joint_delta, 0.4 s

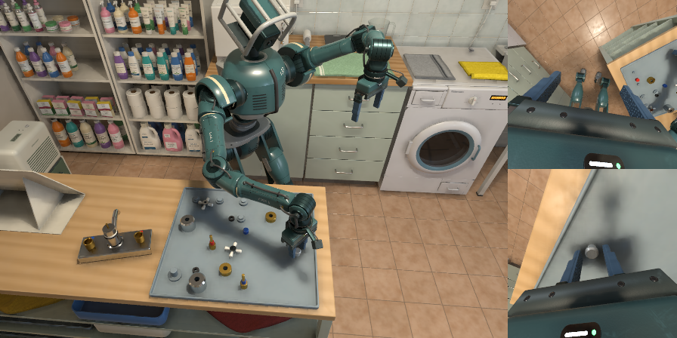R joints 71 36 -62 59 69 -96 18, 589 -318 893, -1 0 -100, 1 -100 0, 38. L joints 122 18 -96 69 -63 105 -127, 494 86 1191, 0 0 -100, 0 -100 0, 110. Torso joints 383. Base. Camera 995 -834 1837, -56 48 -68, 66 75 -2

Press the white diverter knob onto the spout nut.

R493497499497496509499500 B500500500
